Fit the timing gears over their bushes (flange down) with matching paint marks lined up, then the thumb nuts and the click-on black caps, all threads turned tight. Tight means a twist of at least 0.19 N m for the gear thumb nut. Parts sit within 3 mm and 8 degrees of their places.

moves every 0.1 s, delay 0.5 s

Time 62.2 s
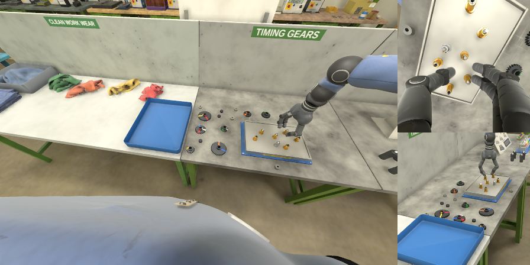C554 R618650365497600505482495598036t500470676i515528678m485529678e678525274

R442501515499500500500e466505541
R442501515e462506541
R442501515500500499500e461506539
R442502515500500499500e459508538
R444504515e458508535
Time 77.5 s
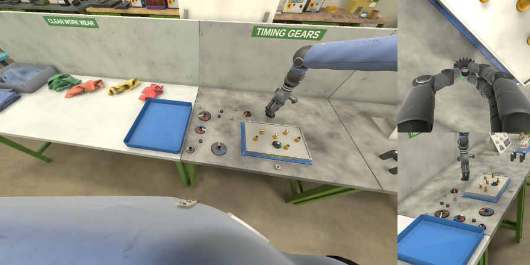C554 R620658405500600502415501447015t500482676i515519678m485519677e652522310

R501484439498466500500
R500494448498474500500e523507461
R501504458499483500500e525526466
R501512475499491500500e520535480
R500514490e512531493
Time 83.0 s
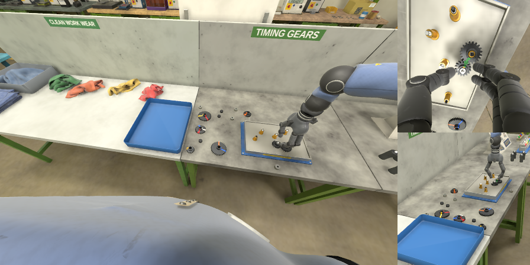C554 R611652351500600500505500400036t500470676i515529678m485529678e675520278

R442501517
R442501517500501500500
R442500518500501500500
R441500518501501500500e457506536
R442500517501502500500e457506533
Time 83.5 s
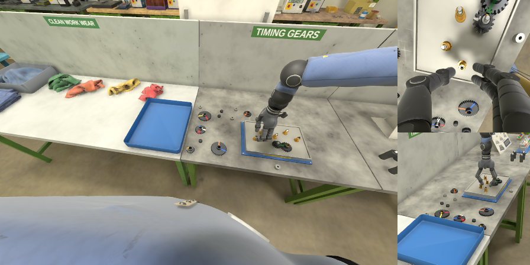C554 R579653360500600500503500400036t500470676i515529678m485529678e658519303

R442500517e455507531
R441501518501501501500e454508529
R442501518501501501500e452509527
R442501517e453509524
R445506516501501500500e453512522
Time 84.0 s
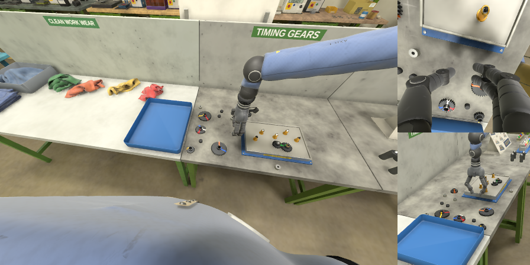C554 R548654370500600500500500400036t500470676i515529678m485529678e635522325

R452514514e457516519
R466519510
R482520505
R494515501
R499508499
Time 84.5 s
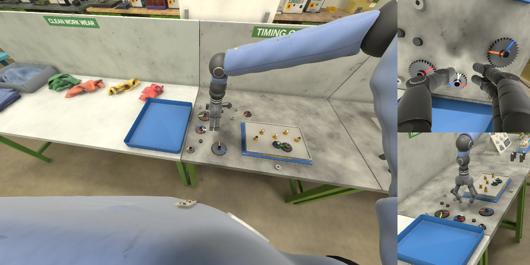C554 R516655379499600500498500400036t500470676i515529678m485529678e608525341

R500502500
hold
hold
R499499499
hold
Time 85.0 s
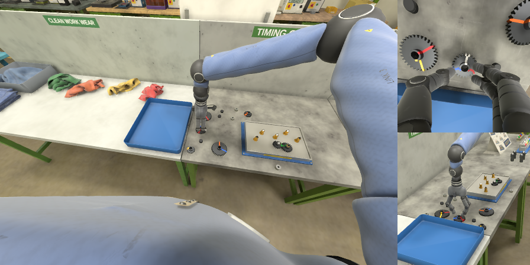C554 R501664384500600500497500400036t500470676i515529678m485529678e593533348

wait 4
R500500500
hold
hold
hold
R499503499
R499507500
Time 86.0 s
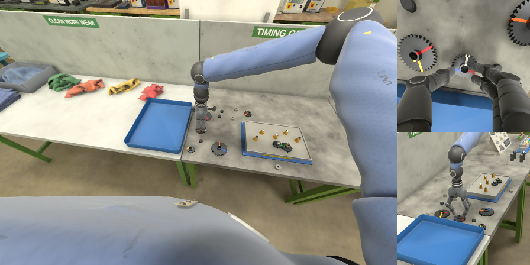C554 R501665384500600501497501400036t500470676i515529678m485529678e593533348

R499509500
R499507499t500504500i500496500m500496500
R499505499i500495500m500495500
R499502499t500504500
R499501499t500504500i500495500m500495500
Rt500504500i500495500m500495500
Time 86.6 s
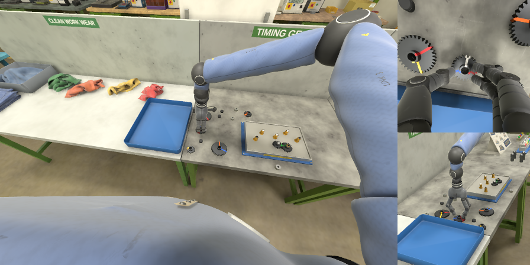C554 R501667384500600501497501400036t500470676i515529678m485529678e593535348

R499501499t500504500
Rt500504500i500495500m500495500
R500502500t500499500i500495500m500501500
Rt500505499i500497499m500497499
Rt500516494i500489496m500488496
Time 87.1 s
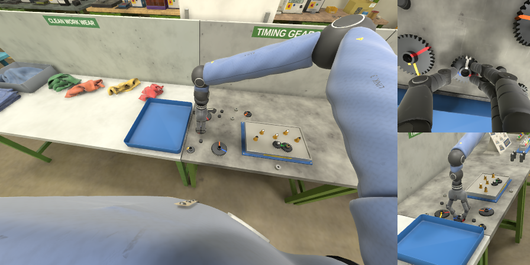C554 R501670384499600501497501400026t500475676i515524678m485524678e593537348

Rt500527488i500480492m500479492
R499501499t500529485i500477490m500476490
R499500499i500477490m500476490
R500498499t500528486
R505494498
R511489497500501500500
R523486495500503500500
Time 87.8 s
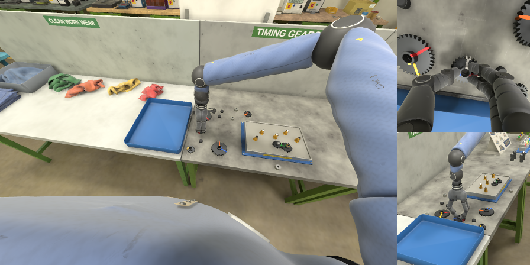C554 R501670384499600501497501400016t500481676i515518677m485520677e593537348

R535485492500507500500e534489487
R547484490500514500500e546489481
R555483489500521500500e553492476
R559483488500525500500e556495472
R559484488499526500500e553496470
R559484488499527500500e550497468
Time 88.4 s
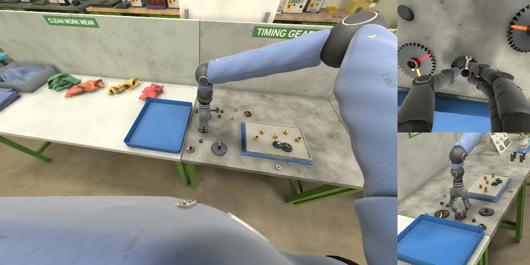C554 R507667383500600501495501400015t500481675i515518677m485519677e599535346

R558483489500528499500e550496465
R558483489500527499500e546496464
R559484488499527499500e544496462
R558484488499527500500e543496459
R558484488499527500500e540496458
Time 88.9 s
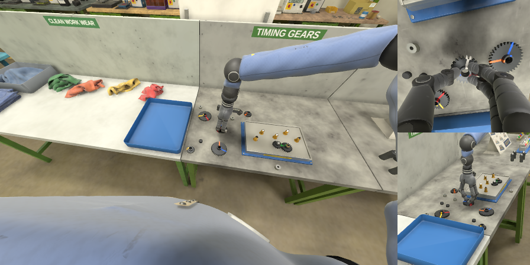C554 R537659377499600502457501410015t500481675i515518677m485519677e627530332

R559483488500527499500e537496457
R558483489500526499500e534497457
R558484489499525500500e531499457
R557486489499524500500e527497459
R548496490500517499500e518491468
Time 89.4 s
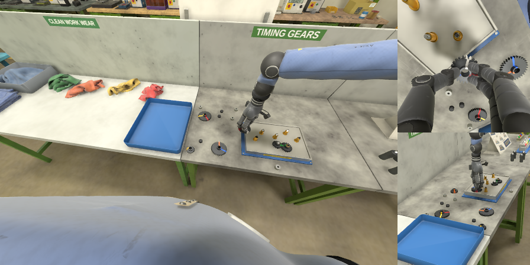C554 R570651371499600501417500444015t500481675i515518677m485519677e653527311

R537506492500509499500e511491478
R521512496e506501490
R508513499500501499500e503508498
R501509499e501507501
R498503499
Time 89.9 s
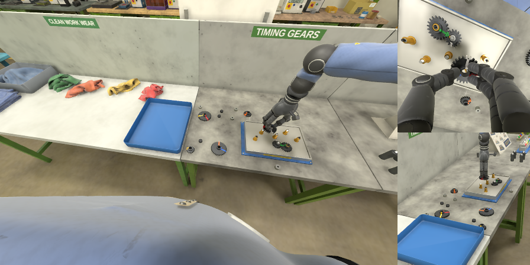C554 R603643366499600501400499490015t500481675i515518677m485519677e671525287

R498498499
hold
hold
hold
hold
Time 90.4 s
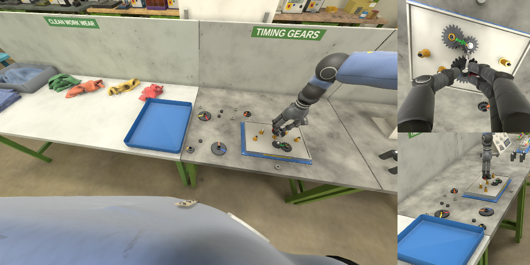C554 R615649364500600501400500499015t500481675i515518677m485519677e674524281

hold
R498497500
hold
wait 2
R499501499500499501500
R499505498
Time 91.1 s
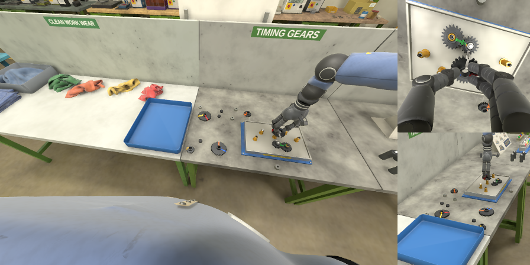C554 R615650364500600501400500499015t500481675i515518677m485519677e674525282

R499507498
R499508499
R498507500
R498505499
R499504499
R499505499
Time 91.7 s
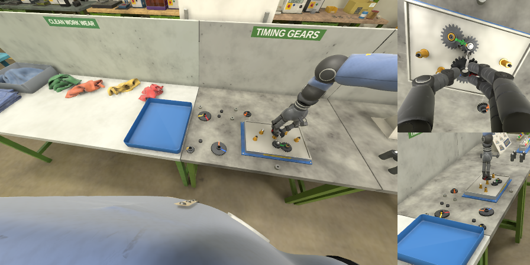C554 R614651364499600501400499498015t500481675i515518677m485519677e675526281

R499504499
R499503500
R498504500
R498504499
R499503499
